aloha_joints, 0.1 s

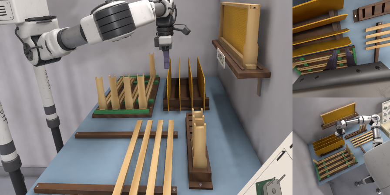R joints 33 103 -84 110 104 -91 78, 662 182 206, 0 1 -100, -1 -100 -1, 25. Torso joints 647. Base. Camera 714 -818 458, -14 92 -36, 99 12 -7
[0.583, 1.800, -1.463, 1.923, 1.821, -1.585, 1.362, 0.23, 0.647, 0.000, 0.000, 0.000]

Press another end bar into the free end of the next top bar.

[0.705, 1.790, -1.450, 1.937, 1.817, -1.601, 1.256, 0.23, 0.647, 0.000, 0.000, 0.000]
